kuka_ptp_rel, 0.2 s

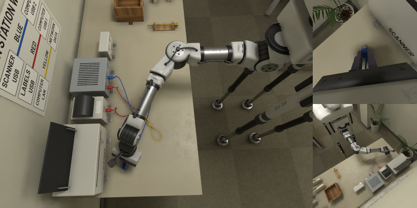R joints 9 91 -97 73 92 -54 2, 842 384 26, 23 44 -87, 89 -46 1, 16. Torso joints 558. Base. Camera 688 420 890, 0 -35 -94, -100 3 -2

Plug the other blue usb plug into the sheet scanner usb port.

PTP_REL {A1 0.31, A2 4.75, A3 -1.43, A4 3.30, A5 -2.33, A6 -0.77, A7 14.63}
GRIP(7.7)
SET_torso({t1 -3.0})
